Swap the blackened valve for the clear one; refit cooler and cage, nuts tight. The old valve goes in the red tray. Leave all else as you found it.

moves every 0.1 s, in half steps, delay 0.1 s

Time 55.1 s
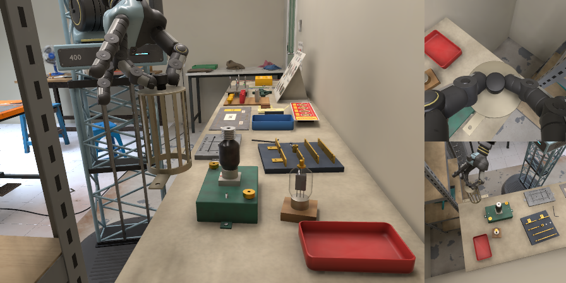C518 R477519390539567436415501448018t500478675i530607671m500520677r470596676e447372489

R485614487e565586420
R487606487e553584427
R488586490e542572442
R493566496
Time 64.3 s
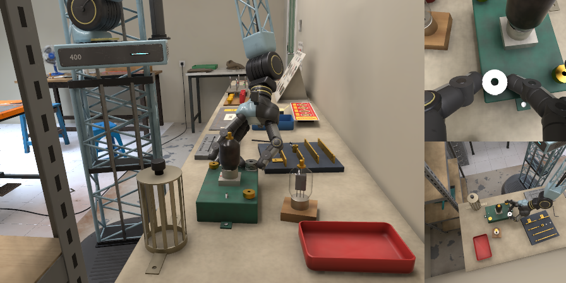C518 R524575442479576438405500532028t500473675i530595676m500524678r470601675e509415519

Rt500499500i500502499m500501500r500503498
Rt500495500i500507497m500506500r500507496
Rt500490500i500516492m500510499r500513492
Rt500492501i500517490m500507500r500517488
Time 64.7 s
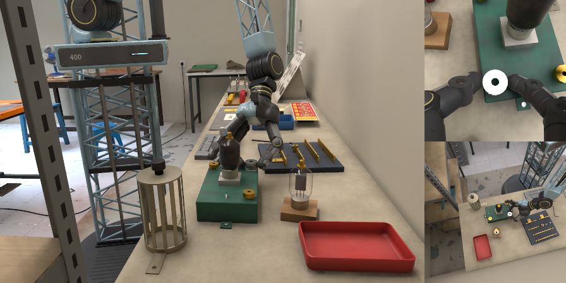C518 R524575442479576438405500532036t500469675i530602673m500529678r470604673e509415519

Rt500496501i500516490r500512492
R499488502500498500500t500498500i500515489m500501500r500514489
R501470509t500496500i500511491m500504500r500511491
R493458510496492501500t500492500i500507494m500508500r500507494
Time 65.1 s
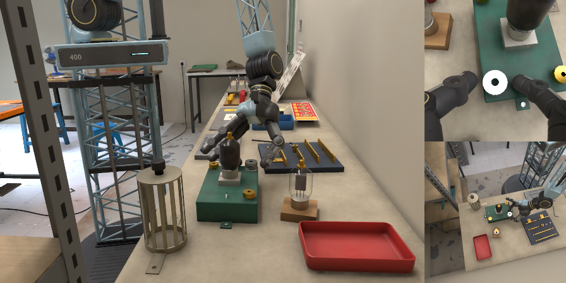C518 R524572443480576438405500531046t500464676i530621660m500533678r470620661e508413520

R477456505491480501500t500490500m500511500r500505496
R468458500487472502500t500491500
R465460499486470504500e507492590
R465470497489472503500t500497500r500501499e507500576
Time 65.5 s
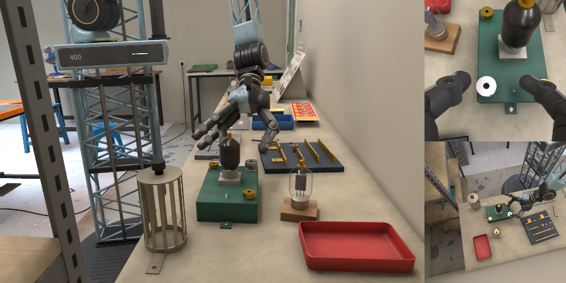C518 R519563443490571430401501514065t500455676i530624657m500543678r470623658e508408535

R468478496489476503500e501496536
R470482497489478501500e492488491
R472484495489478501500e483480461
R472484495489476501500e479478447
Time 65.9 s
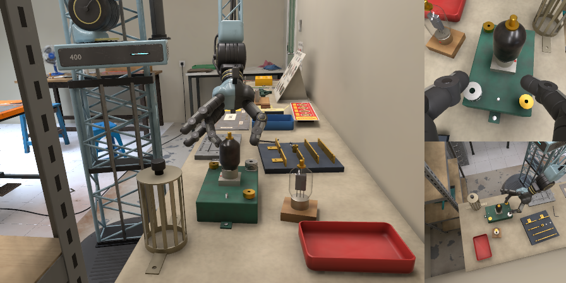C518 R513559442502565424400500497067t500454676i530624657m500544678r470623659e506405535

R468482494487472500500e476480431
R461476492484466497500e477484428
R454474492483462495500e483496434
R466478487487466496500e490504446
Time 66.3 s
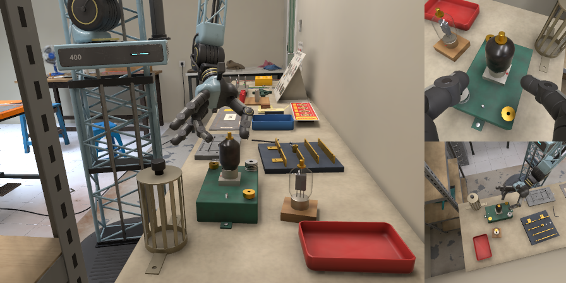C518 R506554441521557420403500474067t500454676i530624657m500544678r470623659e502402522

R485486476492478498500e494506458
R495494475496490499500e498506474
R500498487
hold
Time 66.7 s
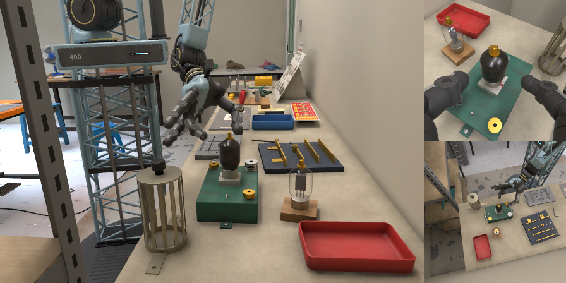C518 R504552437530554421407500464067t500454676i530624657m500544678r470623659e501403516

hold
R504508487t500501500m500499500
R510518474501500498500t500503500m500495500r500501499
R515528461t500511498i500495504m500483497r500499501
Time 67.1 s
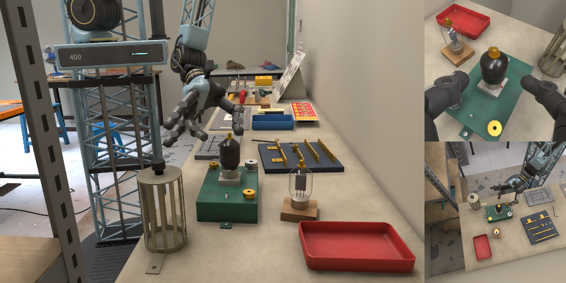C518 R505554435530554421407500464066t500454676i530624657m500543678r470623659e501405514

R517532453t500503500i500501500m500498500r500502498
R515528459t500503500i500501500m500498500r500502498e512534476
R514520471t500499501i500503498m500506501
R506508487r500503497
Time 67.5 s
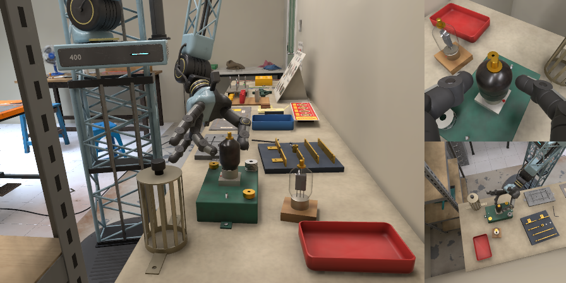C518 R508559427530554421407500464055t500459675i530625657m500537678r470622659e504411509

hold
R498500499
Rt500503500m500497500r500503497
Rt500505500m500496500
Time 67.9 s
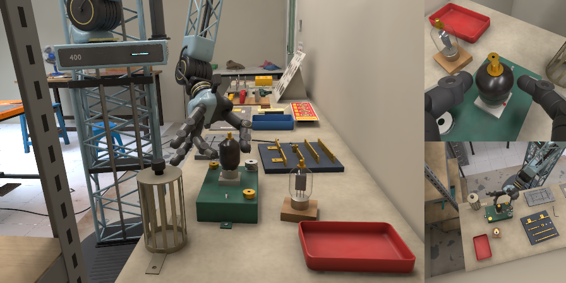C518 R509560426530554421407500464057t500459676i530625657m500539678r470622659e504412508

hold
Rt500505500m500496500r500503497
Rt500505500m500496500
Rt500505500m500496500
